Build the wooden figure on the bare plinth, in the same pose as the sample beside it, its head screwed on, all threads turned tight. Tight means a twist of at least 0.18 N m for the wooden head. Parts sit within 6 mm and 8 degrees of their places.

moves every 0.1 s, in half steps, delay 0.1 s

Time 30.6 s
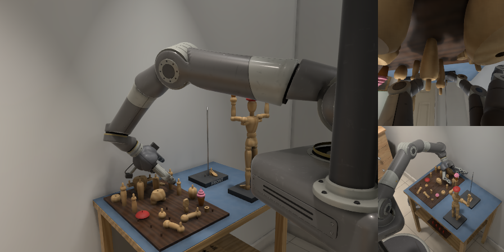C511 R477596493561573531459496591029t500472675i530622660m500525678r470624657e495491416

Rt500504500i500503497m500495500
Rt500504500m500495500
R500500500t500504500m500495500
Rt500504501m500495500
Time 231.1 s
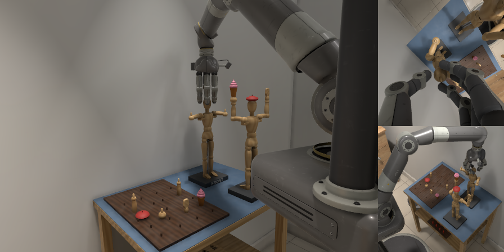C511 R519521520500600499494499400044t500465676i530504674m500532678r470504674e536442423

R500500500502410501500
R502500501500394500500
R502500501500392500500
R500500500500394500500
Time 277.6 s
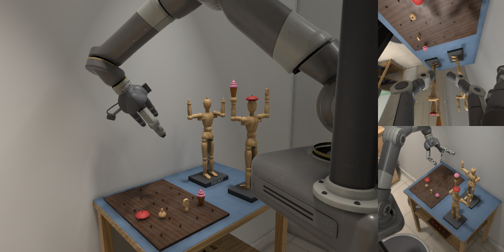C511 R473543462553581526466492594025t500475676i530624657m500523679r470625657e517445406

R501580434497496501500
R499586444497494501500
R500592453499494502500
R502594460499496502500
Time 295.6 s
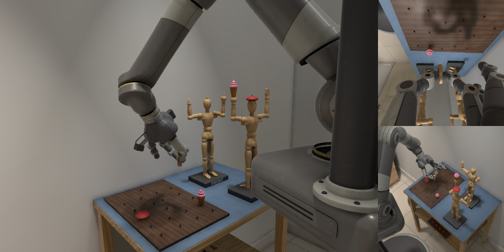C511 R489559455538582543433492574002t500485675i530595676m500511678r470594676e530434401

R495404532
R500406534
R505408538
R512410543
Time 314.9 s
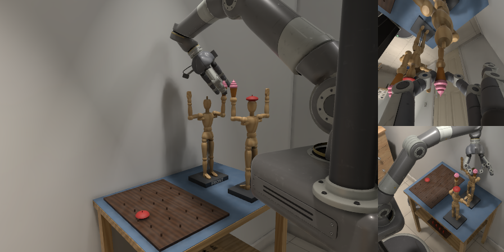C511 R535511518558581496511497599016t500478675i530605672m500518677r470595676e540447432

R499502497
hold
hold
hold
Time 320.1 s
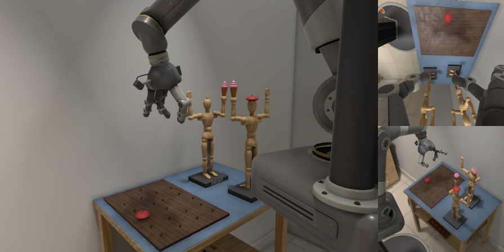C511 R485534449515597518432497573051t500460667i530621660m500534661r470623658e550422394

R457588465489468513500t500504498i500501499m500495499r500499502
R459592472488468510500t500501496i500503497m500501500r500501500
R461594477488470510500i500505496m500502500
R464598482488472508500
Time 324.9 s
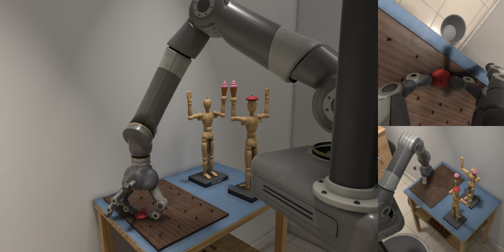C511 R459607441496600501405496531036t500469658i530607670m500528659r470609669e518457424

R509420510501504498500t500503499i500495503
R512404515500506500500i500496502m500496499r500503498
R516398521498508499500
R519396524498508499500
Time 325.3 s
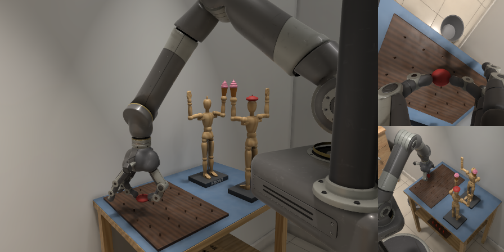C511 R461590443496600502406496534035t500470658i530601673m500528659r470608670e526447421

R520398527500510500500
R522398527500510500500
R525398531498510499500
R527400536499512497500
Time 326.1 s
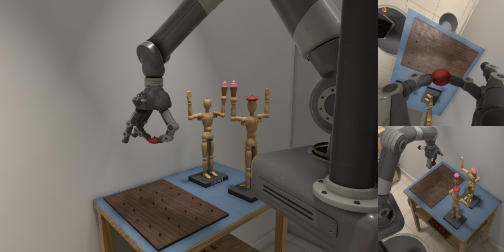C511 R472546456496600502413496548035t500470658i530600674m500528659r470610669e548428410

R543416552501512498500
R547422558499512497500
R550428561498512499500
R553434564500512500500
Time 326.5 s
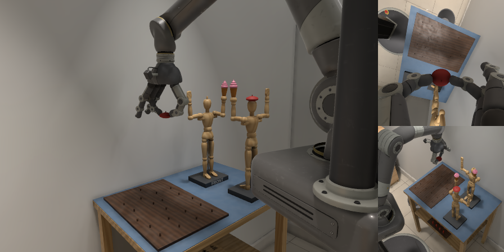C511 R481527468496600502417495556035t500470658i530600674m500528659r470610669e555424406

R558436568500514500500
R560444569500512500500
R560450573501512498500
R563456577501512498500
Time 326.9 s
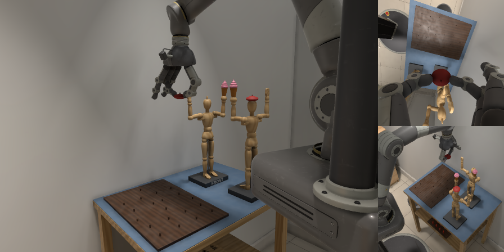C511 R494513482495600503423495564035t500470658i530600674m500528659r470610669e559424407

R563462577500510500500
R567470580500510500500
R566480580500510500500
R559498577501508498500
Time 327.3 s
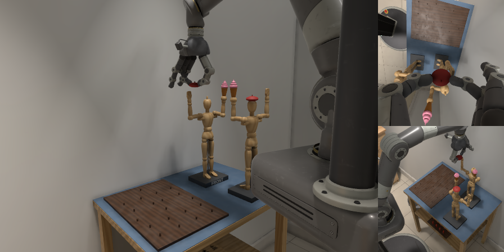C511 R508504499496600503429495570035t500470658i530600674m500528659r470610669e562426413

R550516572501506498500
R532532557500504500500
R518540545502504501500
R505536532
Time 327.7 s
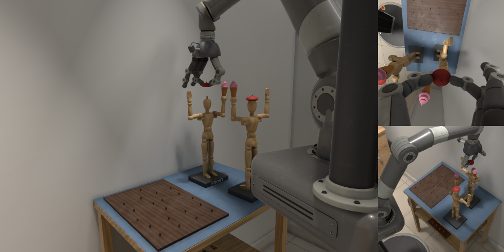C511 R519507515496600502432496573035t500470658i530600674m500528659r470610669e562431423

R499526521
R500516513500502500500
R500506506
R499502502
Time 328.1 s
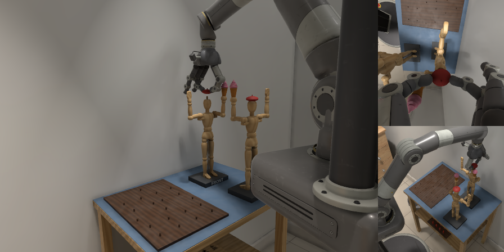C511 R519513520496600503433496574035t500470658i530600674m500528659r470610669e561435428

hold
hold
hold
R501502498499500497500
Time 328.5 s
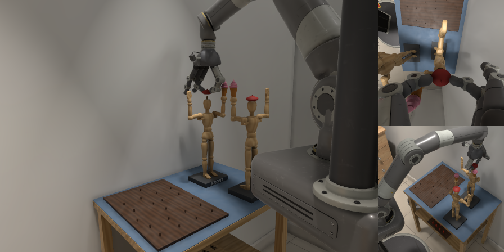C511 R519514520496600503433495575035t500470658i530600674m500528659r470610669e561435428

R499506497498500495500
R498508499
R500508500
R501508498
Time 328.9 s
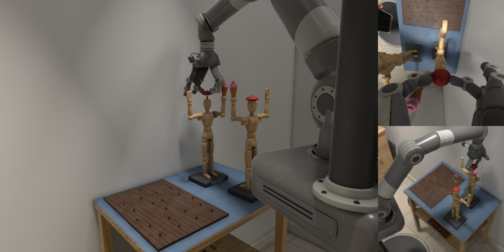C511 R519515520499600502433498575035t500470658i530600674m500528659r470610669e560436429

R501508498
R500510500
R500512500
R500512500
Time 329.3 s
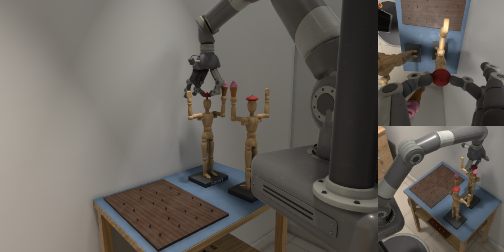C511 R519517520499600502433498575035t500470658i530600674m500528659r470610669e560436429

R500512500
hold
hold
R500500500
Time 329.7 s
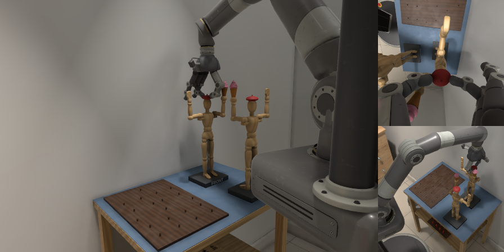C511 R519519520499600502433498575035t500470658i530600674m500528659r470610669e560436429

hold
hold
Rt500502500m500498500
Rt500500501m500499500
Rt500498500m500502500
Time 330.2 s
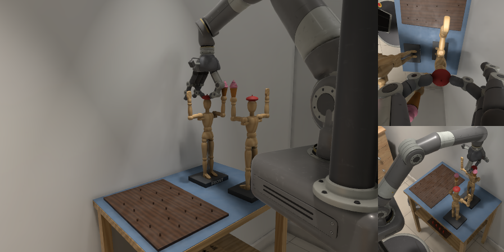C511 R519519520499600502433498575035t500470658i530600674m500528660r470610669e560436429

Rt500496500m500503500
Rt500495500m500505500
Rt500494503i500507496m500508506r500504497
Rt500492507i500515491m500508508r500507495
Ri500516490m500506507r500506495
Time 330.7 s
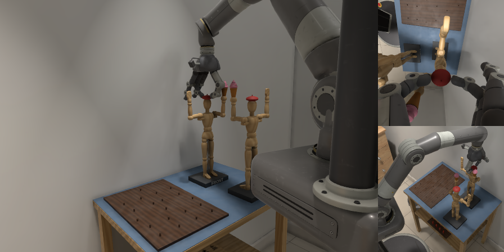C511 R519519520499600502433498575044t500465658i530600674m500533661r470611669e560436429

Ri500515490r500505496
Ri500512491m500501501r500507494
Rt500499501i500509493r500509493
Rt500500499
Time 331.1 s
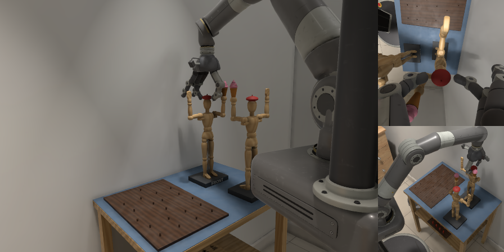C511 R519519520499600502433498575057t500459665i530619662m500539668r470617663e560436429

R496492499r500504496
R491478495t500499500i500501499
R490456492r500503497
R496436494t500499501r500503497
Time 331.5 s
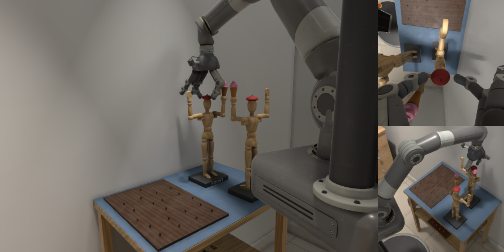C511 R518517519499600502433498575057t500459665i530624657m500540668r470621660e560436429

R504418495r500503497
R511410493498500499500r500503497
R514412490i500502498r500503497
R513424488r500503497
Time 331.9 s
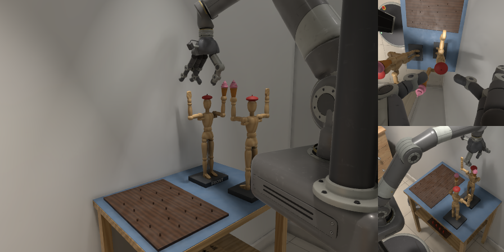C511 R519500518499600502433498575059t500457666i530623658m500540668r470619662e560434427

R513446483
R512472479r500503497
R509498482r500507494
R504518489
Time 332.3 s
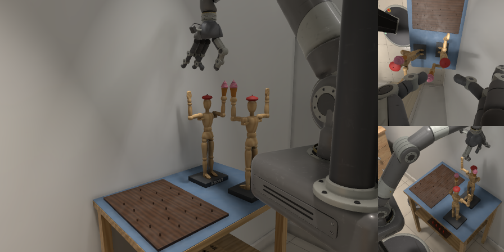C511 R521488514499600502433498574059t500458666i530623659m500540668r470618663e561432423

R501522496
R500514500r500503497
R501506498
hold
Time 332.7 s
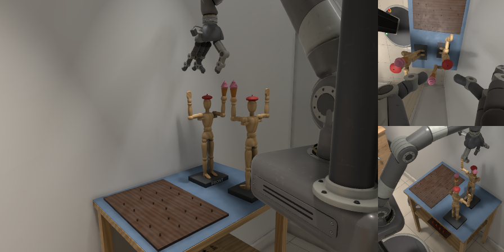C511 R522491513499600501433498575058t500458666i530623659m500540668r470624657e562431422

hold
hold
hold
hold
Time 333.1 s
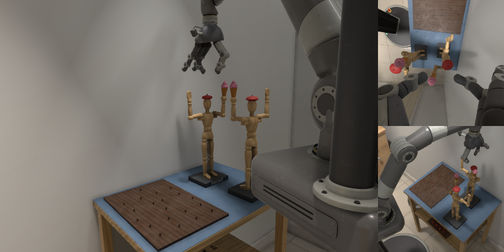C511 R522492513499600501433498575058t500458666i530623659m500540668r470624657e562430421

hold
hold
hold
hold
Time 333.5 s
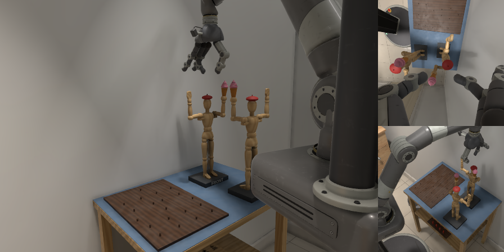C511 R522492513499600501433498575058t500458666i530623659m500540668r470624657e562430422

done
